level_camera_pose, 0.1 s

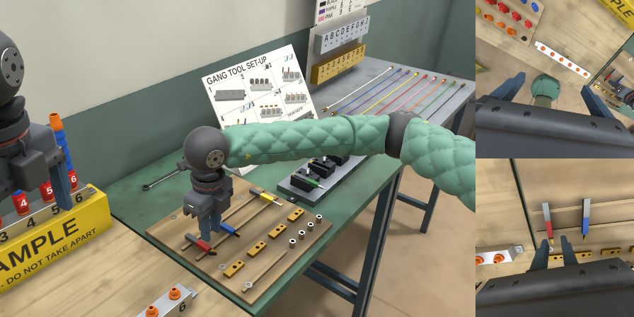R -58 624 695, 1 100 0, 57 -1 82, 24. L -258 352 396, 0 100 0, 39 0 92, 110. Camera 1559, 0 53 85, 100 0 0
R486656424501600500557499582024 L436588349500600500539500592110

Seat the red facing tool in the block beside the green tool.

R484658422500600500564500577024
